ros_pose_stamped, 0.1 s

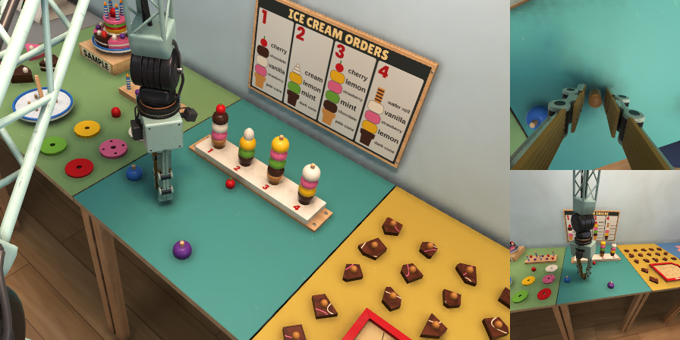R 603 373 38, 0 0 -100, -50 -87 0, 34. Camera 62 -288 883, 60 43 -67, 64 -76 9
pose: {position: {x: 0.6028, y: 0.3731, z: 0.0377}, orientation: {x: 0.966, y: -0.259, z: -0.001, w: 0.001}}
gripper: {position: 0.0343}

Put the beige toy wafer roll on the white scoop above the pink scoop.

pose: {position: {x: 0.6029, y: 0.3735, z: 0.0357}, orientation: {x: 0.966, y: -0.259, z: 0.001, w: 0.000}}
